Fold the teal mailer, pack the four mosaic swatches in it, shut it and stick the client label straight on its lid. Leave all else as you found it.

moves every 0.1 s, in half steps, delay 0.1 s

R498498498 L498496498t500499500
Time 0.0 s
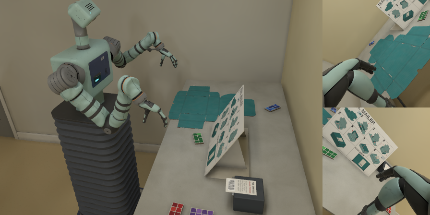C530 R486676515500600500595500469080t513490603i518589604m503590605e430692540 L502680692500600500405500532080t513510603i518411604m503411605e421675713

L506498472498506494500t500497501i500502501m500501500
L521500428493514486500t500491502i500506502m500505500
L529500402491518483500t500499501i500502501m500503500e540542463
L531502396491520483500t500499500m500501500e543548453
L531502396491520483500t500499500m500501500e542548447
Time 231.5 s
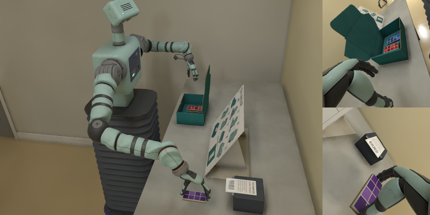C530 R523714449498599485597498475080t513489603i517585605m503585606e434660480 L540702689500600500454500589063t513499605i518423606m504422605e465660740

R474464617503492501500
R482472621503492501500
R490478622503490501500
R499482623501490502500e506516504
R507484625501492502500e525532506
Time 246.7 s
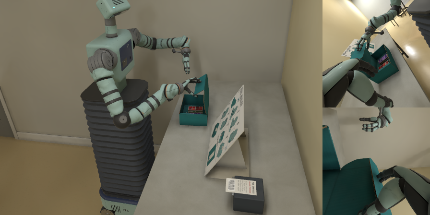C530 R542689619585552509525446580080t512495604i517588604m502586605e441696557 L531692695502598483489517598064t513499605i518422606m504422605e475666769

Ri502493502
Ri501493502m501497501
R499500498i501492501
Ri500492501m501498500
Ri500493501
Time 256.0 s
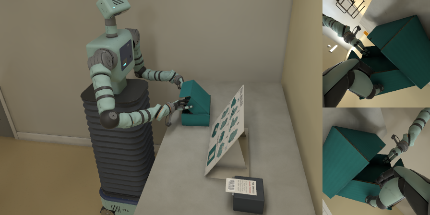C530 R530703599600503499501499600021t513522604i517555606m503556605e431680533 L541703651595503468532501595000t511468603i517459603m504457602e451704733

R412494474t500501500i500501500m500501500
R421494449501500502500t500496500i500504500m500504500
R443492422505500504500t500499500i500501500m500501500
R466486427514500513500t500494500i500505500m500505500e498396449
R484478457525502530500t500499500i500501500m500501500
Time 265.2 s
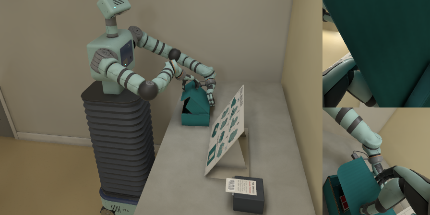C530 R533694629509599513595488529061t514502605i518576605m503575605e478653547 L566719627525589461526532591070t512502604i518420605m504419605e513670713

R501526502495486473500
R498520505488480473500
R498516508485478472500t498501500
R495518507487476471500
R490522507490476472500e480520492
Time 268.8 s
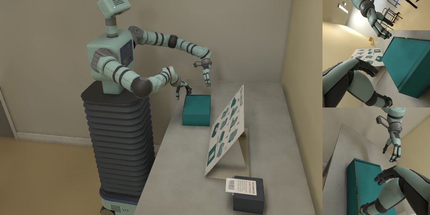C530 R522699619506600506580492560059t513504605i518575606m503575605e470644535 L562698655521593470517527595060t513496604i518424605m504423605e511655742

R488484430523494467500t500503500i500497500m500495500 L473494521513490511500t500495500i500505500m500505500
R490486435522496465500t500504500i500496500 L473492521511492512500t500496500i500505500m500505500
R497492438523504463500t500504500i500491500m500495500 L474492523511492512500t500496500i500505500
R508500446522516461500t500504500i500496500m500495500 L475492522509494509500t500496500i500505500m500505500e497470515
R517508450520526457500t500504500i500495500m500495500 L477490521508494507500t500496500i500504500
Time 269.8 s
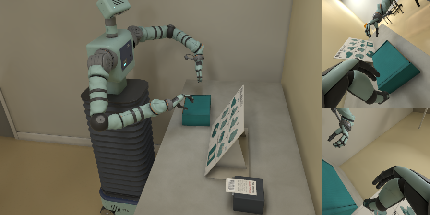C530 R528697588574561528555421526035t513515605i518563606m503563605e417687538 L549696667505599490498510599036t513486604i518436605m504437605e507640753

R519512458516530462500t500506499i500496499m500497499 L481492519508496507500
R508508477508518480500t500499500i500501500m500499500 Lm500499500
R501504493
Rm500501501
L497496499
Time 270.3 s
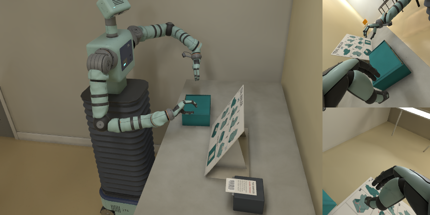C530 R533699579591538518537407507028t513519604i518560605m503560605e413704564 L545695671501600495495505600035t513485604i518437605m504436605e506637755

hold
hold
R496496500
hold
hold
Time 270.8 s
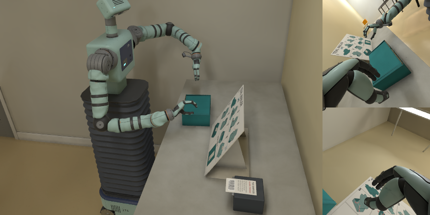C530 R533699579591538517537407507030t513518604i518560605m503561606e412704564 L545695671500600495495505600035t513485604i518437605m504436605e506637755

hold
B501497500
B502490500
R498498496502500499500 B504481501
B505473501
B507465501
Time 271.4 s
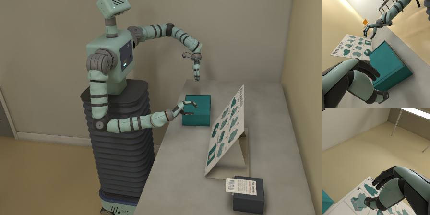C530 R533698576591538517537407507030t513518604i518560605m503561606e412704560 L545695668500600494495506600035t513485604i518437605m504436605e506637750

B509458501
B510452502
B511447502
B512442502
B513438502
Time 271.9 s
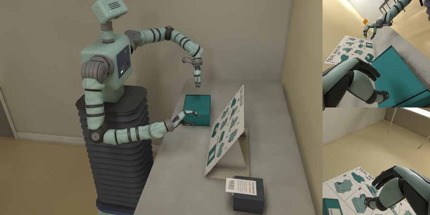C530 R533699551591538518537407507030t513518604i518560605m503561606e412704535 L544695643500600495494505600035t513485604i518437605m504436605e504637726

B514435502
B514433502
B514433503
B514433503
B514435502
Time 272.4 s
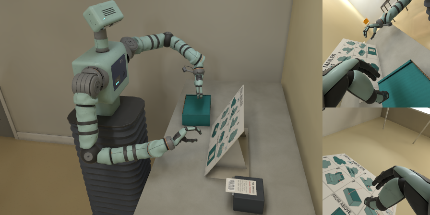C530 R532699514591538519537407507030t513518604i518560605m503561606e412704498 L543695607501600495493505600035t513485604i518437605m504436605e502637690

B513438502
B512441502
B511446502
B510452502
B509459501
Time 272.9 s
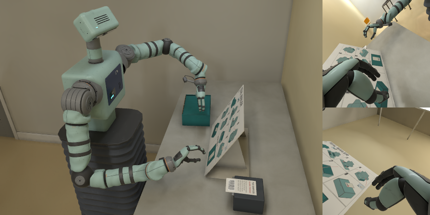C530 R532699480591537520537407507030t513518604i518560605m503561606e412704464 L542695573501600495492505600035t513485604i518437605m504436605e500637656

B507466501
B505473501
B504481501
B502490500
hold
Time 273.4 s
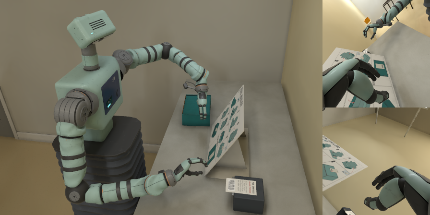C530 R532699463591537520537407508030t513518604i518560605m503561606e412704446 L541695555501600495492505600035t513485604i518437605m504436605e500637639

hold
hold
hold
hold
hold
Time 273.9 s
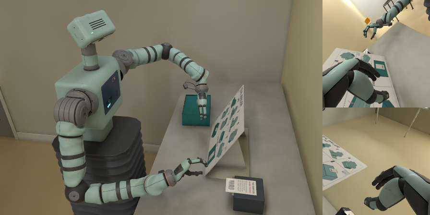C530 R532698463591538520537407508030t513518604i518560605m503561606e412704445 L541695556501600495492505600035t513485604i518437605m504436605e500637638

hold
hold
hold
R523534497t500501500m500499500
R547570490i500499500m500498500
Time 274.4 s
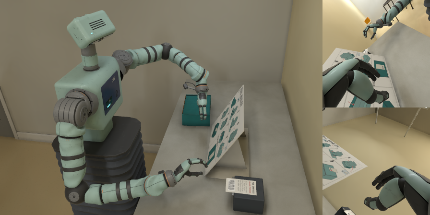C530 R532699463591537520537407508030t513518604i518560605m503561606e412704445 L541695555501600495492505600035t513485604i518437605m504436605e500637638

R551570490t500504500i500498500
R547554490t500502500i500499500
R542532490t500503500i500499500m500498500
R536514491t500499500m500499500
R520504495t500499500
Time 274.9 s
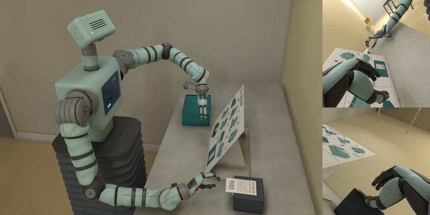C530 R546715460591537520536407508025t513521604i518559605m503559606e427705450 L542695555501600495492505600035t513485604i518437605m504436605e500637638

R505498497
hold
hold
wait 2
R499498498
hold
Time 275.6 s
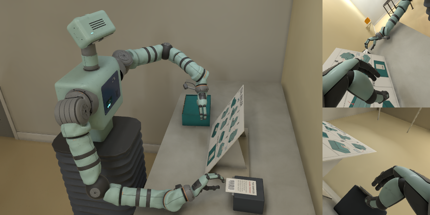C530 R548715460591537520537407508026t513520604i518559605m503558606e430704450 L541695555501600495492505600035t513485604i518437605m504436605e500637638

hold
hold
R512498496t500501500m500499500
R523500493t500506499i500497499m500497499
R526500494t500504500i500496500m500497500
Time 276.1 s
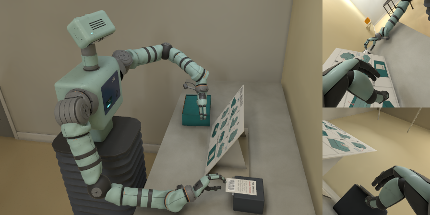C530 R551716459591537520536407508025t513520604i518558605m503558605e432704450 L541695555501600495492505600035t513485604i518437605m504436605e500637638

R522498496t500506499i500496500m500497499
R518496496t500499501i500501501m500498500
R513496496t500502500i500497500m500495500
R507496496t500502500i500496500
Rt500504500i500495500m500495500
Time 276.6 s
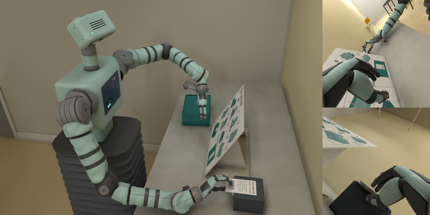C530 R556716458591537520536407508016t513525604i518554605m503552605e439702450 L541695555501600495492505600035t513485604i518437605m504436605e500637638

Ri500496500m500495500
Rt500503500i500495500m500495500
Rt500504500i500495500m500495500
Ri500495500m500495500
Rt500504500i500495500m500499500
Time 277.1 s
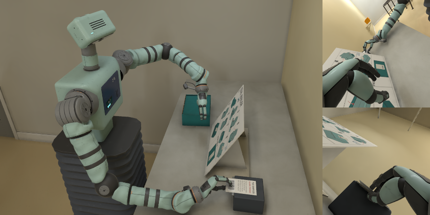C530 R557716458591537520537407508003t513530604i518547605m503546606e439702449 L541695555501600495492505600035t513485604i518437605m504436605e500637638

Rt500504500i500495500
Rt500504500i500498500
Rt500505498i499494498m501496498
Rt501515493i499488494m501492496
Rt503525487i498483491m501490495
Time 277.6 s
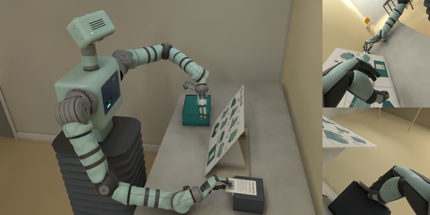C530 R557716458591537520536407508000t513532605i518543606m504544605e439702449 L541695555501600495492505600035t513485604i518437605m504436605e500637638

R496498500t503527486i498483491
R489488501
R479478503t503525487
R471468505t503524488m500492496
R471460505t503523488i498483490
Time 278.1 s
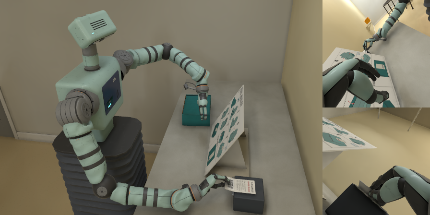C530 R555713458591538520537407508000t513535603i518542605m504543605e437702449 L542695555500600495492505600035t513485604i518437605m504436605e500637638

R473452504m500491495
R473446504
R472442507
R468436507
R460432509
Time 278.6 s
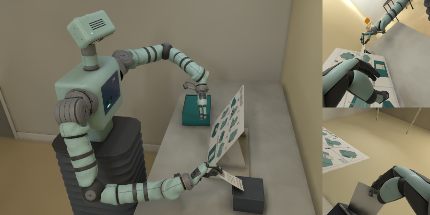C530 R547699460590538519537408508000t513536603i517542605m507543605e427703444 L542695555501600495492505600035t513485604i518437605m504436605e500637638

R451430518502500499500
R438446537508502498500
R425468557515502499500t504522488m498490494
R418484569521504501500
R416494577523506502500
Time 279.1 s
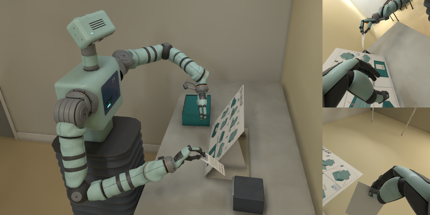C530 R530686470590537521538408500000t513536603i517542605m507543605e414704445 L541695555501600495492505600035t513485604i518437605m504436605e500637638

R413496581523506502500
R419496576521506501500
R451496544513502500500t505522489i499483492m497489494
hold
hold
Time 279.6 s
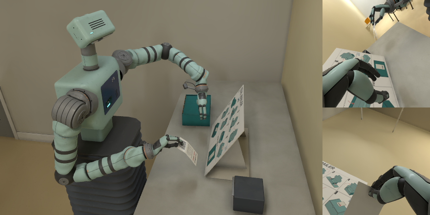C530 R512685487591535522539410483000t513536603i517543605m506543605e393706471 L541695556501600495492505600035t513485604i518437605m504436605e500637638

R501498497i499482490m499491495
R497498499
B499505500
B498513501
B497523502
